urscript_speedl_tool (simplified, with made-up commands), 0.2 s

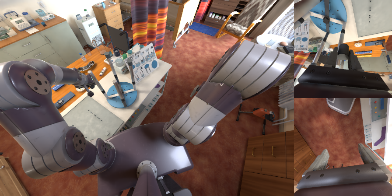R 331 535 299, 0 100 -1, -74 1 67, 94. L -378 523 408, -19 86 47, -91 3 -42, 34. Base. Camera 927, 0 87 50, 100 0 0

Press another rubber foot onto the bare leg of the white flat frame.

right: speedl(in_tool([0.000, 0.000, 0.000, 0.00, 0.00, 0.00]), a=5)
right: rq_move(0)
left: speedl(in_tool([-0.239, -0.030, -0.070, -0.03, 0.01, -0.04]), a=5)
left: rq_move(169)
set_base([0.000, 0.000, 0.00])
